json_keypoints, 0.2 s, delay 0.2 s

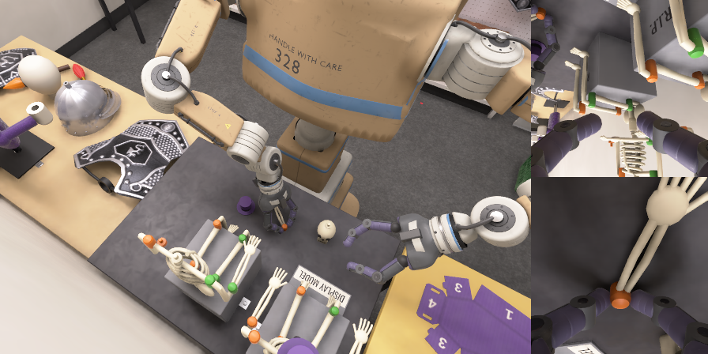R 307 68 17, 16 38 -91, -93 37 0, 14, tips 0 -15 146, 0 16 147. L 376 241 252, 41 -65 -64, 85 53 0, 28, tips 0 22 146, 0 -22 146. Base. Camera 610 195 832, -43 -27 -86, -52 85 0
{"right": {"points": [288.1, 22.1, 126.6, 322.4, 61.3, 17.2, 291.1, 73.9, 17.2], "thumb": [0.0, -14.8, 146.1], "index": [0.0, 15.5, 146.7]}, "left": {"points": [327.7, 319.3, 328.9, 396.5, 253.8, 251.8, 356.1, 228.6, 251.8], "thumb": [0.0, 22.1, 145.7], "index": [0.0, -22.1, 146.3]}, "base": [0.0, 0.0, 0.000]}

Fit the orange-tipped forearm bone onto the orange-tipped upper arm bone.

{"right": {"points": [290.9, 18.2, 176.1, 318.8, 57.6, 65.8, 300.5, 65.6, 65.9], "thumb": [0.0, -10.0, 144.1], "index": [0.0, 7.1, 143.6]}, "left": {"points": [327.7, 319.2, 328.9, 396.5, 253.8, 251.9, 356.2, 228.6, 251.8], "thumb": [0.0, 22.2, 145.7], "index": [0.0, -22.2, 146.3]}}
